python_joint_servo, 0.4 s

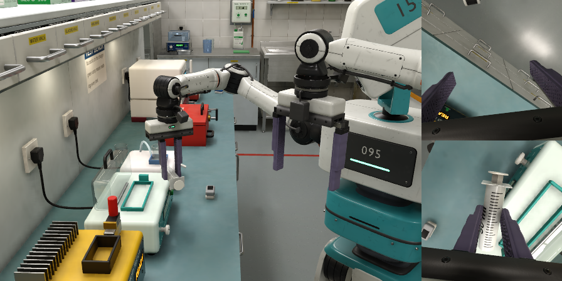R joints 3 108 3 100 -70 93 -60, 361 -497 179, -1 1 -100, 94 -33 -1, 30. L joints 136 5 -97 77 -45 98 -108, 372 -28 334, 0 0 -100, 0 100 0, 128. Torso joints 372. Camera 1081 450 698, -64 -69 -33, -73 68 0
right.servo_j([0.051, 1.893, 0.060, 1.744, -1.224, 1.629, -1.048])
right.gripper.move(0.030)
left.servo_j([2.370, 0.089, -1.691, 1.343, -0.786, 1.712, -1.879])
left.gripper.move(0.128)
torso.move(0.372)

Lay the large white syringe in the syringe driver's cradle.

right.servo_j([-0.412, 2.096, 0.263, 1.351, -1.060, 1.492, -0.886])
right.gripper.move(0.000)
left.servo_j([2.370, 0.089, -1.691, 1.344, -0.786, 1.712, -1.879])
